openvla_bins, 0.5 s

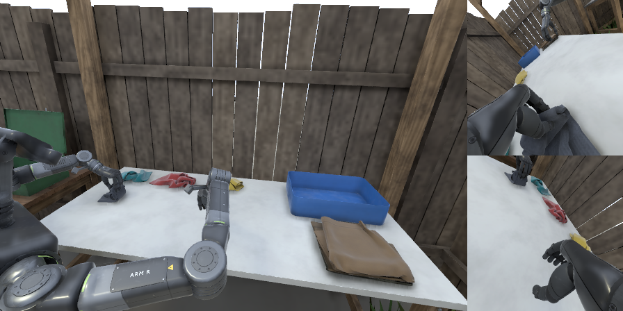R -118 231 879, -4 94 35, -45 -33 83, 58, tips 15 10 124, 21 83 125, 4 83 125, -13 83 122, -28 86 109. L -617 180 1128, 24 92 31, -97 20 16, 8, tips 15 -28 126, 22 -51 126, 5 -51 126, -13 -48 123, -27 -49 109. Base. Camera 641, 4 -94 -35

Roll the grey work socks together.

128 128 128 128 128 128 154 128 128 128 128 128 128 128 128 128 128 128 128 128 128 128 110 134 131 125 142 76 0 128 128 128 128 128 128 128 128 128 128 128 128 128 128 128 128 128 128
